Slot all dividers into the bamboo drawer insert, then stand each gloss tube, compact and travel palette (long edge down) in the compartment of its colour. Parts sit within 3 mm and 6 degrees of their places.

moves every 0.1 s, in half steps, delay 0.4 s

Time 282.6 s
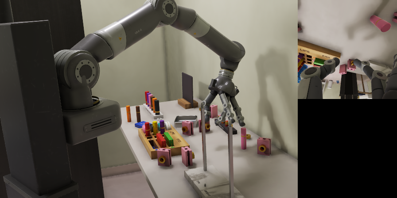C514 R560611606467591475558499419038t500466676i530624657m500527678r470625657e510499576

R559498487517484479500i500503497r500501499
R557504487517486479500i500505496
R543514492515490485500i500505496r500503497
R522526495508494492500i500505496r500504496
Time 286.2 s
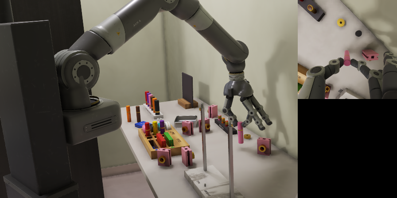C514 R582614603504600497579495438015t500479675i530607671m500517677r470604672e510486565

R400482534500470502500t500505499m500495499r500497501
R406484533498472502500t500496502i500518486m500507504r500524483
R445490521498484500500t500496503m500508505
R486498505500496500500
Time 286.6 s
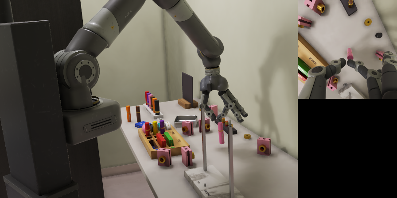C514 R563610610506600498589494456001t500484674i530607671m500509674r470603673e499474566

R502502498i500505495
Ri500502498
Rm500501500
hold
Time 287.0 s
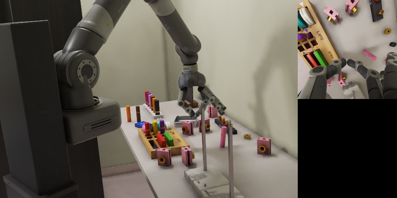C514 R541606617506600499597494476000t500485674i530614666m500509675r470610668e489467567

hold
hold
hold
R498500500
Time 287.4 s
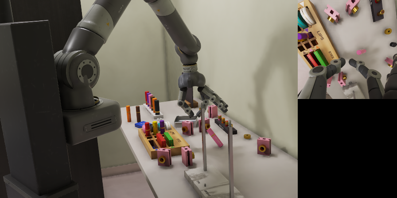C514 R541606617505600499597494477009t500482676i530624657m500514678r470624657e489468567

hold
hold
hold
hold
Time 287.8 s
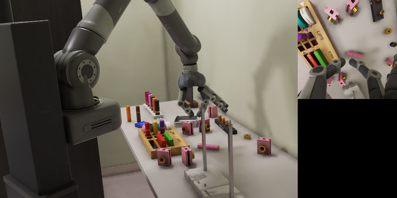C514 R541606617505600499597495476009t500482676i530625657m500515678r470624657e489468567

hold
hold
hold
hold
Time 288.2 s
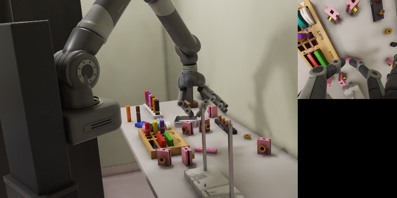C514 R541606617505600499597495476009t500482676i530625657m500515678r470624657e489467567

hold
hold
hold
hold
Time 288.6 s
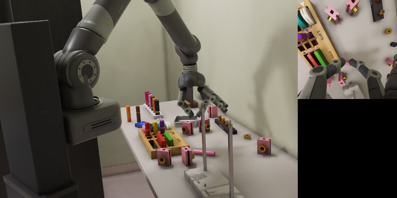C514 R541606617505600499597495476009t500482676i530625657m500515678r470624657e489467567

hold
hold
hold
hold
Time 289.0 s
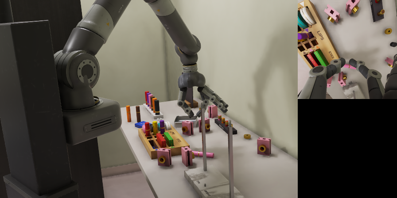C514 R541606617505600499597495476009t500482676i530625657m500515678r470624657e489467567

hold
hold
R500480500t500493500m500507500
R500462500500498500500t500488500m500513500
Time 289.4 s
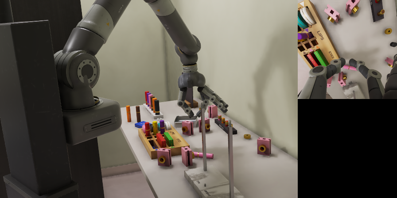C514 R541606617505600499597495476009t500482676i530625657m500515678r470624657e489467567

R500468498496486500500
R502490498492474502500
R504512500490468501500m500503500
R502526498488466501500
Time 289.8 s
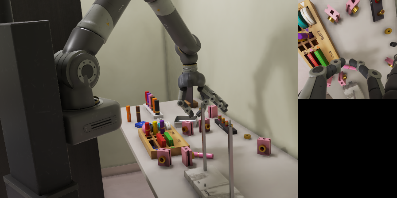C514 R541605617505600499597495476011t500482676i530625657m500516678r470624657e489467566

R500528498488466499500
R500530498490468499500
R502530500490468499500
R502530498490466497500
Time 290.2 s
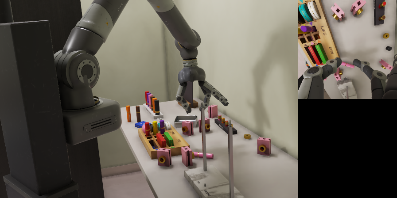C514 R542602617505600495600494494033t500471676i530625657m500527678r470624657e489466566

R500528498490466495500
R500528498490466495500
R502528498490466495500
R500530498490466495500
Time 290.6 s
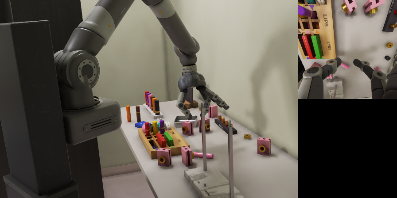C514 R542609616508599488598495520033t500471676i530625657m500528678r470624657e491471570

R500530498490466495500
R500528498492468494500
R500530498492468494500
R500530496492466492500
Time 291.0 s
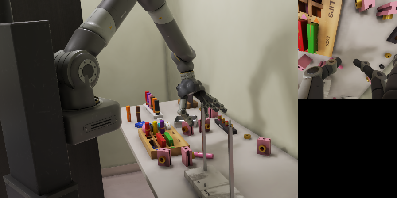C514 R542615616514598484589495546034t500471676i530625657m500528678r470624657e491475574

R500530496492466492500
R498528496492466492500
R500528496494466492500
R500526498496468492500
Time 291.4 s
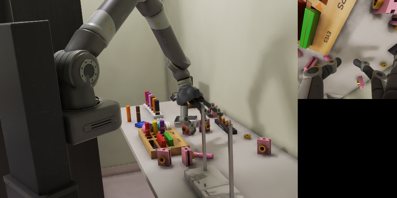C514 R543622615523596482574495568034t500471676i530625657m500528678r470624657e489478579

R500522496496476492500
R500514498496484494500
R500506500
R500502500500498500500
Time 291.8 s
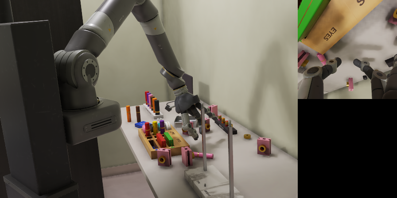C514 R543628615532593484555496583034t500471676i530625657m500528678r470624657e485481584

hold
hold
R501496486504500504500t500501500m500499500
R504494468505500510500
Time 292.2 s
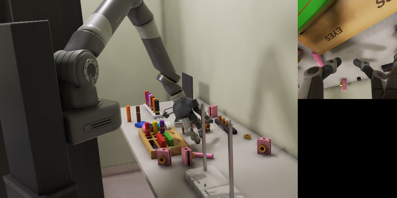C514 R543632614539591487540496591034t500471676i530625657m500528678r470624657e481483588

R507490446509500519500
R508488432511500525500m500499500e573464412
R508486430512500527500e572468404
R508486434513502525500e568474402
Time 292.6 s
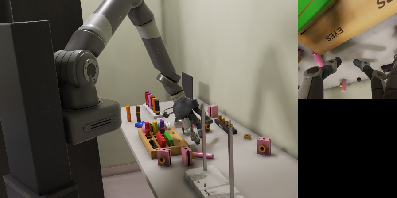C514 R543632613538592488540495591034t500471676i530625657m500528678r470624657e482482587

R508490436511502525500e568482400
R508494434510500527500e566492398
R507502442511500523500e555502409
R504516464507500514500e541514444
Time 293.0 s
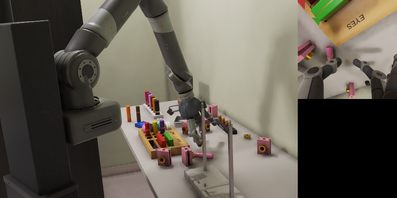C514 R544629600523597495541495591032t500471676i530625657m500526678r470624657e495475570

R501524486504502508500
R500516498
hold
hold
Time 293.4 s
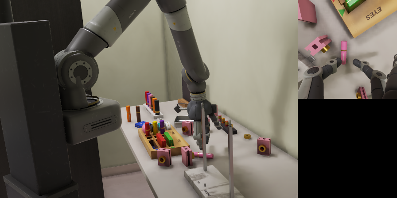C514 R545628587506600503542495591031t500471676i530625657m500526678r470624657e508473550

hold
R502512500
R502526498
R500532498
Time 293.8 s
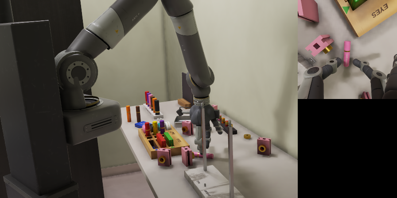C514 R545632585502600505543495590031t500471676i530625657m500526678r470624657e512476547

R500528500
R500514500
R500504500
hold
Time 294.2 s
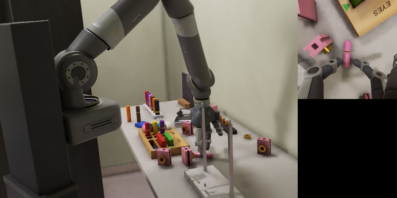C514 R546634585502600504543495590031t500471676i530625657m500526678r470624657e513478548

Rt500505500m500496500
Rt500508500m500492500
Rt500504499i500498502m500495499r500499501
Rt500507498i500493506m500490497r500494505
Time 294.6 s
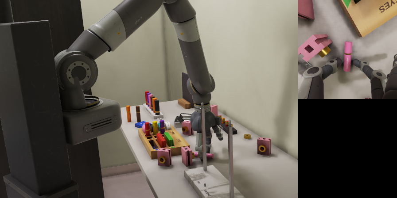C514 R546638585502600504543495590031t500471676i530625657m500526678r470624657e515480550

Rt500509497m500488496r500493506
Rt500504500i500502498m500497501r500502499
Rt500500501i500504496m500501501r500504497
Rt500502499i500501499m500496498r500501499
Rt500505498i500492506m500490496r500493506
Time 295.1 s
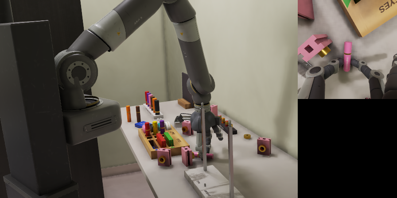C514 R546638585502600504543495590019t500477676i530623658m500519677r470623658e515480550

Ri500492506m500490496
Rt500507498i500492506m500490497r500492506
Ri500492505r500492506
Ri500492505r500492506
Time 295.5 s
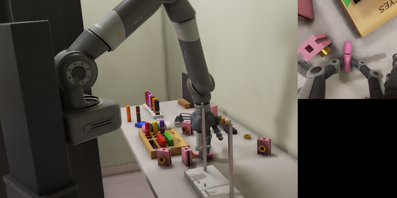C514 R546638585502600505543495590016t500479676i530623658m500518678r470624658e515480550

Ri500492505r500492505
Ri500492505
R502500502i500492504m500490496r500498501
R513500511500506500500i500492504r500495502
